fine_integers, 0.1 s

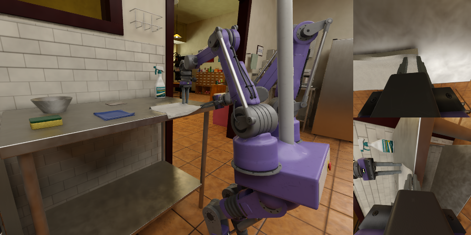R 343 -76 910, 93 0 -36, -36 0 -93, 2. L 480 -59 922, 0 0 -100, 0 -100 0, 24. Camera -283 774 1102, 69 -68 -25, -70 -71 2
34304,-7612,90956,-14780,14705,-10110,249,48009,-5942,92217,31390,20,-1,2381

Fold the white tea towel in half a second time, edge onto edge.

34320,-7621,90951,-14788,14701,-10117,119,48027,-5846,91317,31401,38,-25,2381
